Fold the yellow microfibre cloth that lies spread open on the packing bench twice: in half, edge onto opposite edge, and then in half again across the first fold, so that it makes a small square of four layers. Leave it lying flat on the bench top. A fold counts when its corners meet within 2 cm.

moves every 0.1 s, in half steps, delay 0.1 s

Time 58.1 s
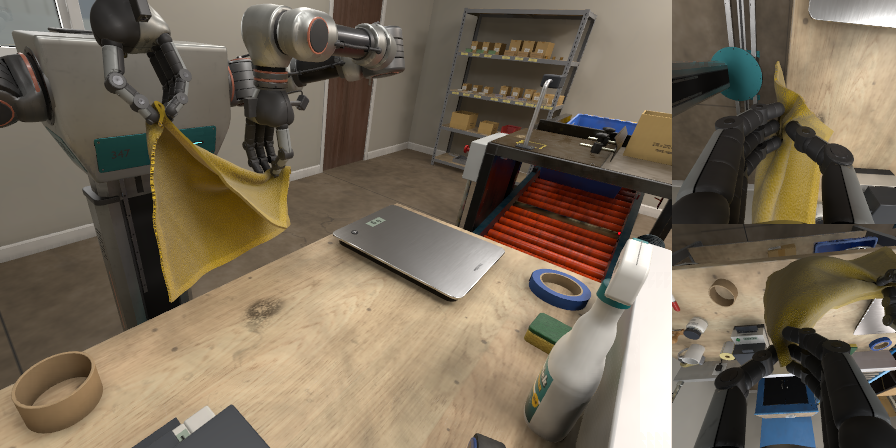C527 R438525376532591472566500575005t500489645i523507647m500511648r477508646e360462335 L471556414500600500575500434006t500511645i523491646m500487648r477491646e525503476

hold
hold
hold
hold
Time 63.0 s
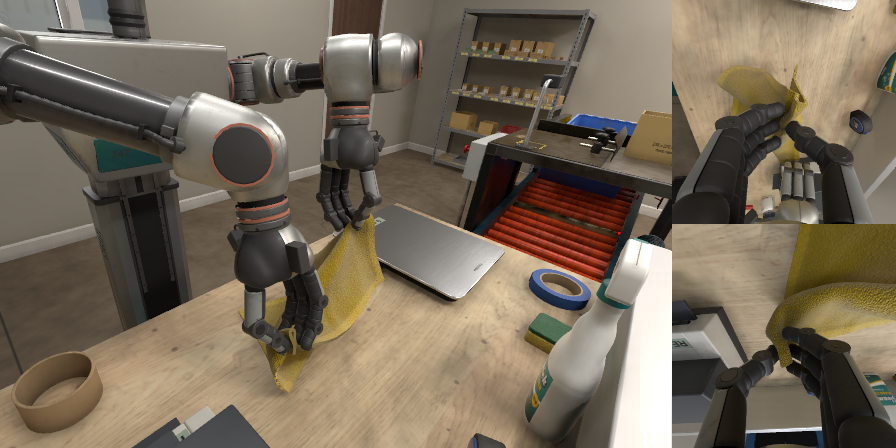C527 R492583329521596481566500575004t500489645i523507646m500510648r477508646e401503325 L511563377512597481574478437006t500511645i523491646m500487648r477491646e525511469

R545550463 L524526472491498495500
R542548464502500501500 L519530475493498495500e499510496
R541546466501500503500 L512532479493500495500
R536540468501500503500 L503532486492500497500
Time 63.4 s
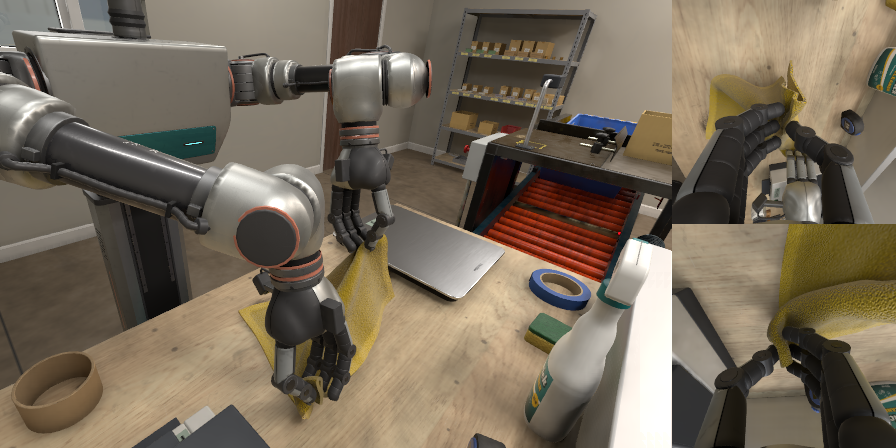C527 R502595321518597484566500575004t500489645i523507647m500510648r477508646e409516328 L517569371515596476574473438006t500511645i523491646m500487648r477491646e525514466

R533532473502500501500 L498530493494500498500
R526524479 L497522497496500499500
R518518485500500500500 L496514499496500499500
R508508490 L498508499
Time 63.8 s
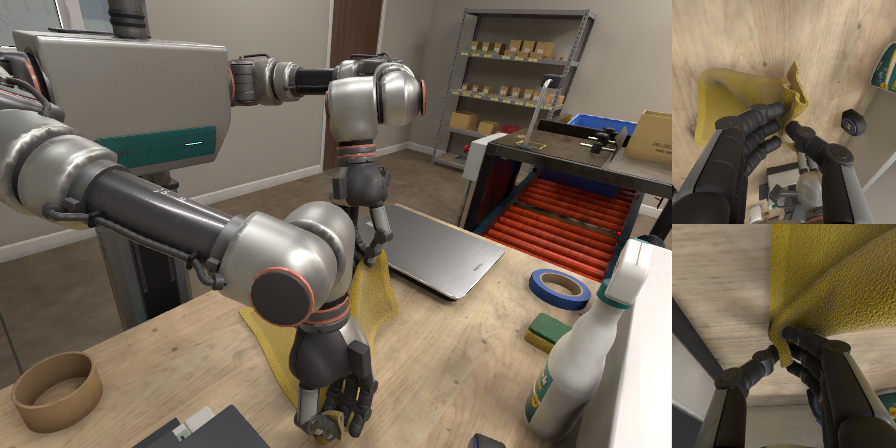C527 R508601316517597485566500575004t500489645i523507647m500510648r477508646e417526334 L516575369516595472574470439006t500511645i523491646m500488648r477491646e525517466

R503502497
L498500499
R500500500
hold
hold
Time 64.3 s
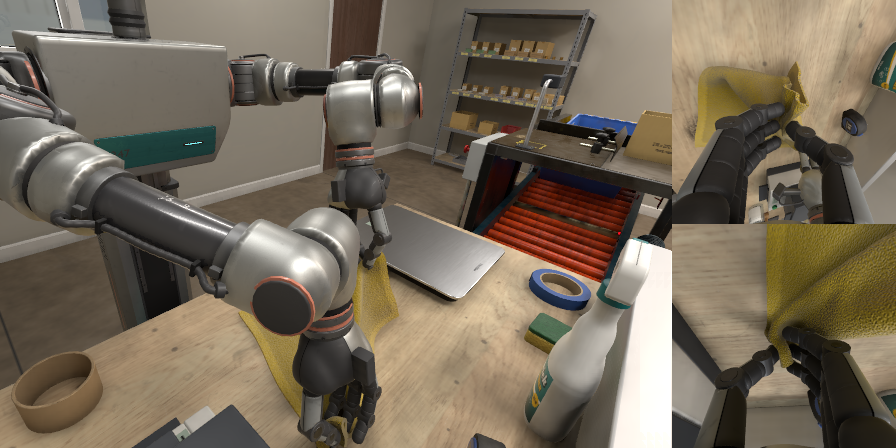C527 R509602315517597485566500575004t500489645i523507646m500510648r477508646e419528336 L516576369517595472574469440006t500511645i523491646m500488648r477491646e525517466

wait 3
R500506500t500499500i500503501m500499499r500503501
R500510500t500488500i500514501m500510499r500513501
Rt500478500i500523501m500521499r500520501
Rt500477499i500519500m500521499r500520500
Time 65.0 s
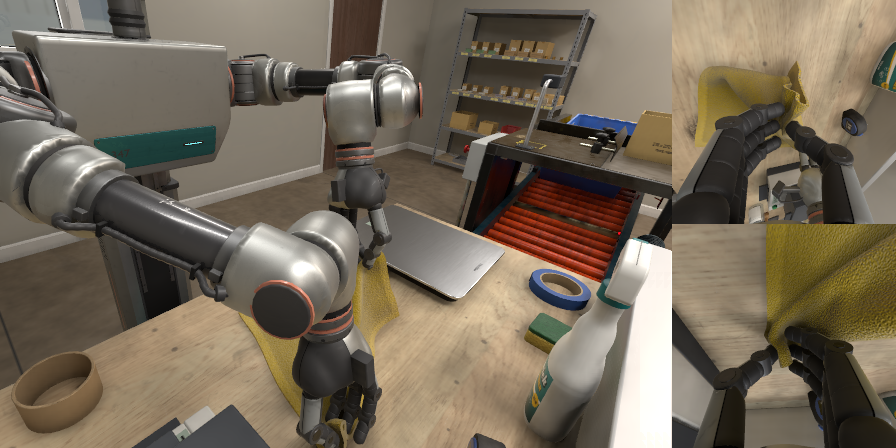C527 R509603315517597485566500575013t500484646i523513647m500514647r477515647e419528336 L516576369516595472574469440006t500511645i523491646m500488648r477491646e525517466

Ri500522499m500517499r500517500
Rt500490499i500513499
Ri500507500
R500498500i500501500
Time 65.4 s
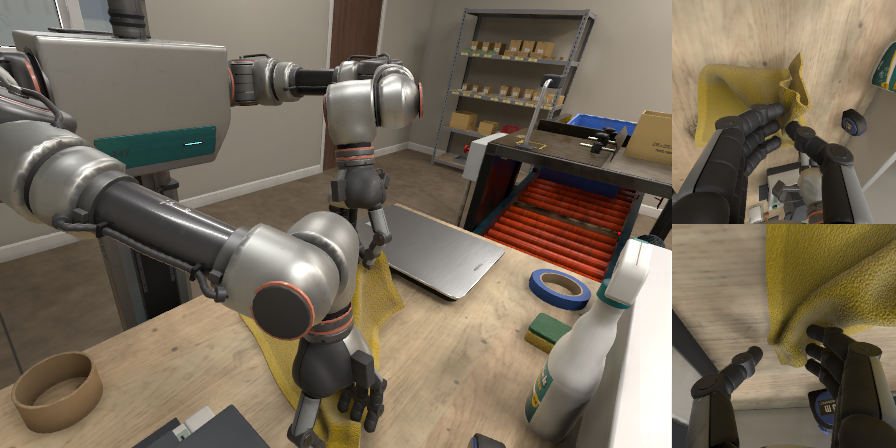C527 R509603315517597485566500575051t500465645i523535647m500534647r477533647e419528336 L516576369516595472574469440006t500511645i523491646m500488648r477491646e525517466

R496482501 L502502501501500503500
R492462504500498500500 L506504502
R491454507499490502500 L508504503501502504500
R489456509501480504500 L508502503501502504500
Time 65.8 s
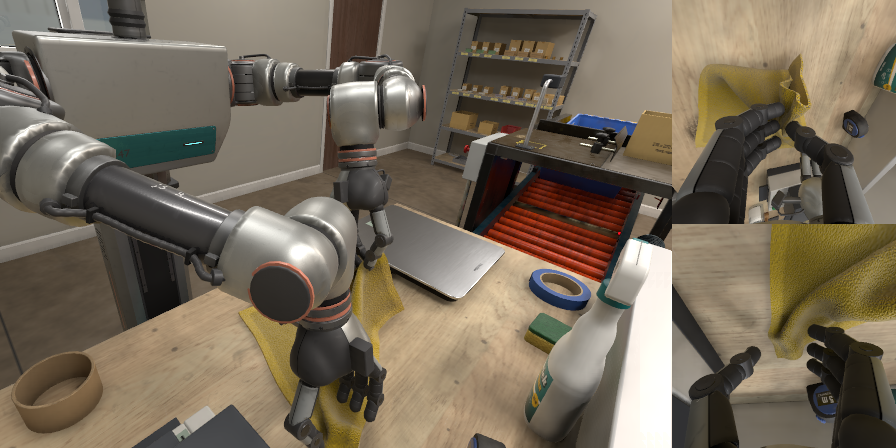C527 R508598316517597485565500576054t500463645i523535647m500535646r477535647e417525334 L517576369515595472574471439006t500511645i523491646m500488648r477491646e525518466

R489462509501470504500 L506504502501500504500
R489470509501466504500 L504504499501500504500
R487476513502464507500 L504502499501500503500
R486478516502464507500 L504502501501500503500
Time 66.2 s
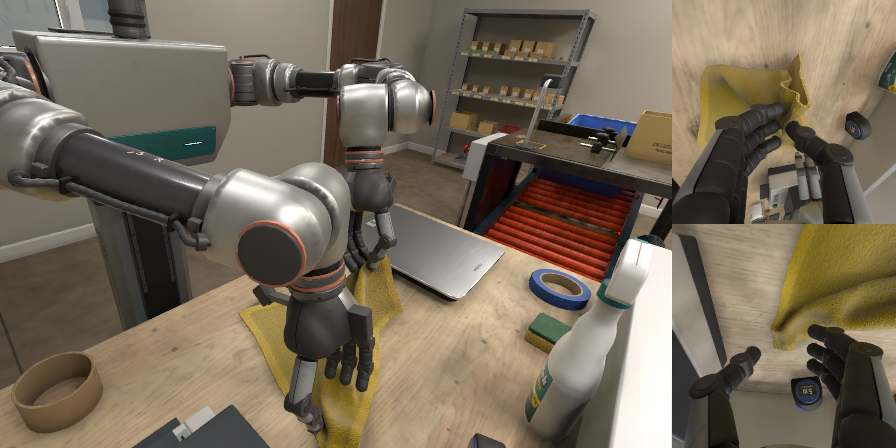C527 R505590318517598489546502589054t500463645i523535647m500535646r477535647e414520332 L518577369511596473574474439006t500511645i523491646m500488648r477491646e526519467

R484484522500464506500 L506504502501500503500
R483490524500464506500 L506504502501500504500
R485494525502462507500 L504504501501500504500
R485498526502462507500 L504504501501500503500
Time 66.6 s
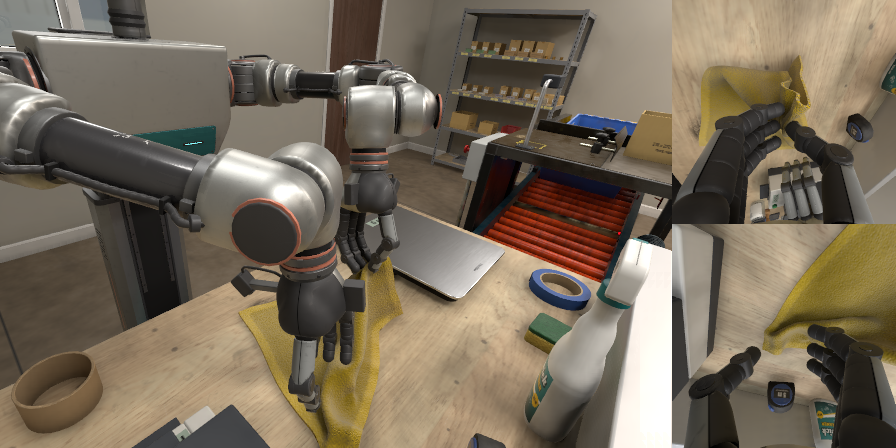C527 R502587323514599494519504598054t500463645i523535647m500535646r477535647e411518330 L519578370509596474575476438006t500511645i523491646m500488648r477491646e526520467

R485500526500464506500 L506502500501502503500
R485500526500464506500 L506502500501502504500
R486502529502464507500 L504502501501500504500
R488504530502464507500 L504502501501500503500
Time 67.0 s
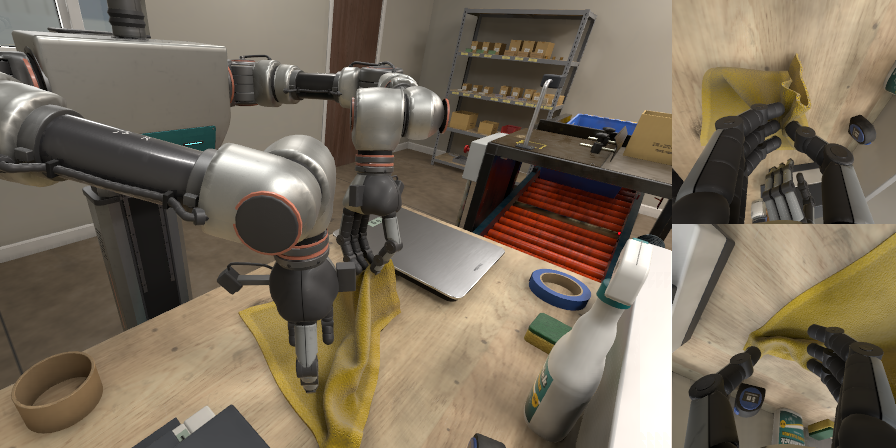C527 R498587329511599497491504600054t500463645i523535647m500535646r477535647e410517328 L520578370506596474575479438006t500511645i523491646m500488648r477491646e526521467

R490506528500464506500 L504504501501500503500
R490506528501464504500 L504504501501500503500
R492506529502464505500 L506502502501500503500
R493506525500468506500 L504502501501500504500
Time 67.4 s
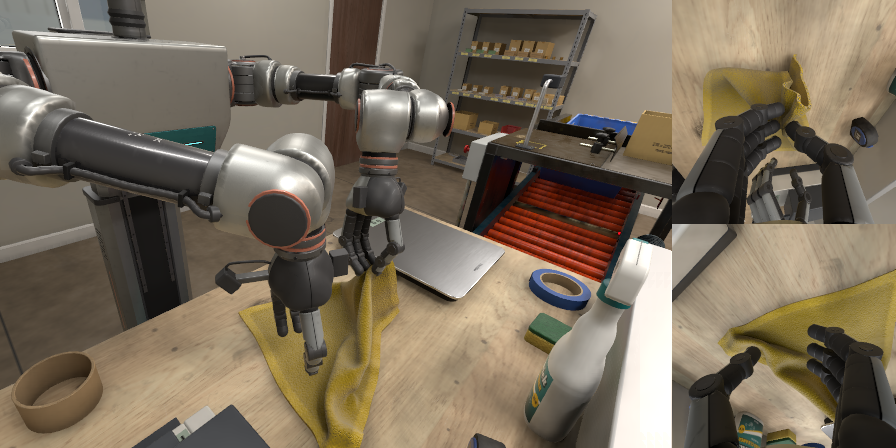C527 R496588335507600500463502593054t500463645i523535647m500535646r477535647e410518328 L521579370504597475576481437005t500511645i523491646m500488648r477491646e526522467

R494506523500472506500 L504502501
R495504520501478504500 L504502501
R499502510501488503500
R499502502
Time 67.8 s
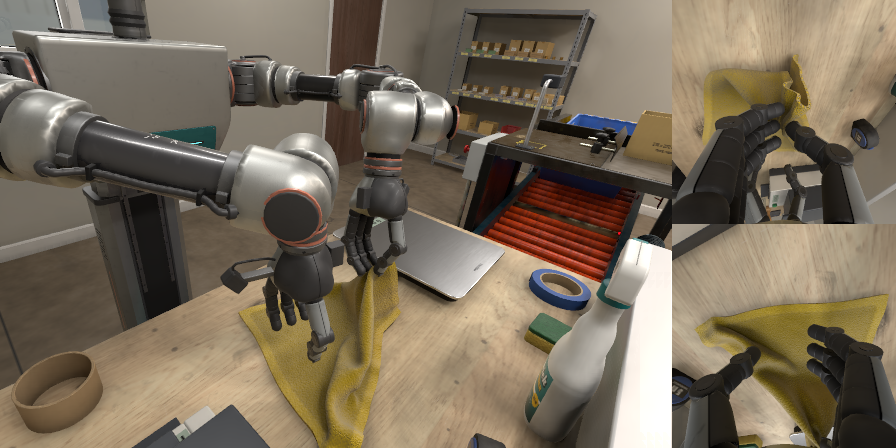C527 R495589340503600502446500584054t500463645i523535647m500535646r477535647e411518329 L521579370502597475576482437005t500511645i523491646m500488648r477491646e526523467

hold
hold
R500518500500498500500
R499538502497496501500e505510504
R500550500497494503500
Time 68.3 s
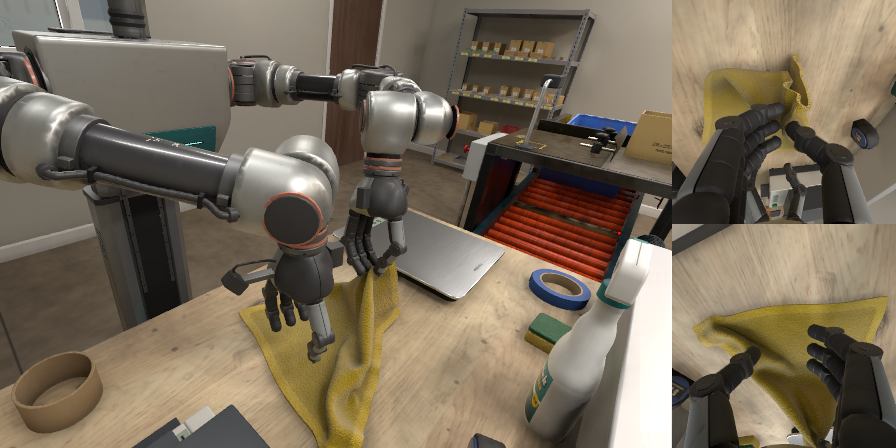C527 R495591340503600502445500584054t500463645i523535647m500535646r477535647e412519330 L521579370502597475576482437005t500511645i523491646m500488648r477491646e526523467

R503554499497494503500
R503548497499496504500
R504538495499498502500
R504526495
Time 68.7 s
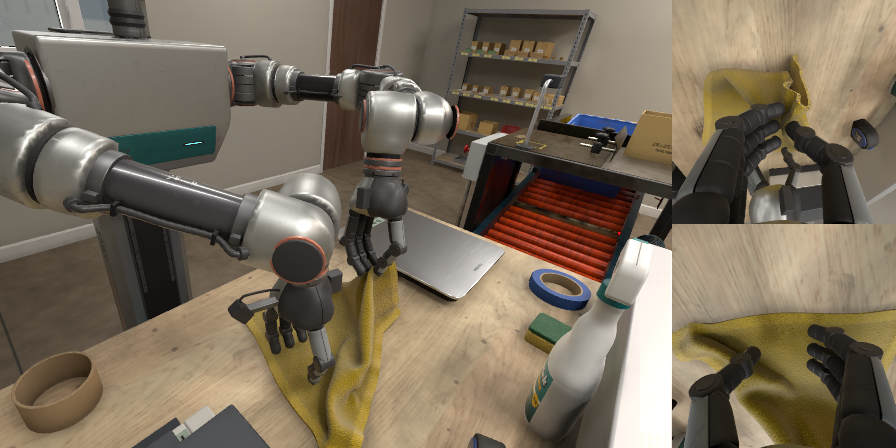C527 R495602340500600500442500581054t500463645i523535647m500535646r477535647e414524332 L521579370502597475576482437005t500511645i523491646m500488648r477491646e526523467

R501518498
hold
hold
hold
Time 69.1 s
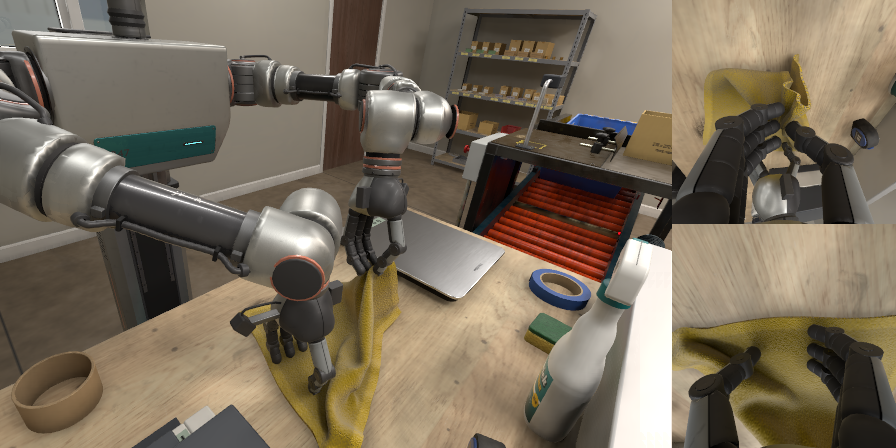C527 R495605339500600500442500581054t500463645i523535647m500535646r477535647e415527332 L521579370503597475576482437005t500511645i523491646m500488648r477491646e526523467

R501506498
hold
Rt500503500i500497500m500498500r500497500
Rt500505500i500495500m500495500r500495500
R501504498
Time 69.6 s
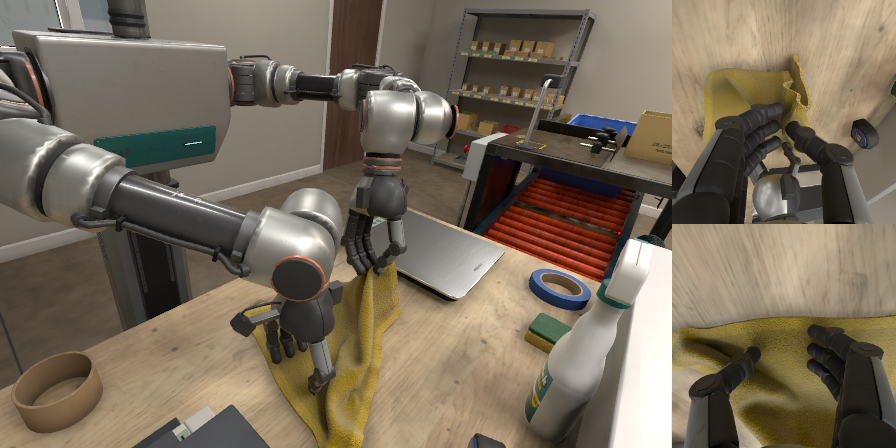C527 R495605339500600500442500581053t500464645i523535646m500534646r477534647e415527332 L521579370502597475576482437005t500511645i523491646m500488648r477491646e526523467

Rt500505500i500495500m500495500r500495500
Rt500505500i500495500m500495500r500495500
Rt500505500i500495500r500495500
Rt500505500i500495500m500495500r500495500
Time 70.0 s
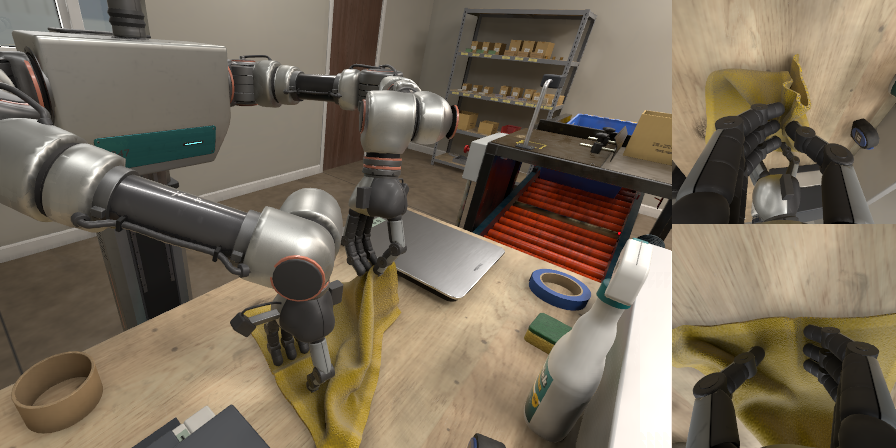C527 R495605339500600500442500581043t500469645i523530646m500529646r477530647e415527332 L521579370502597475576482437005t500511645i523491646m500488648r477491646e526523467

Rt500505500i500495500m500495500r500495500
Rt500505500i500495500r500495500
Rt500505500i500495500m500496500r500495500
Rt500505500i500495500m500496500r500495500
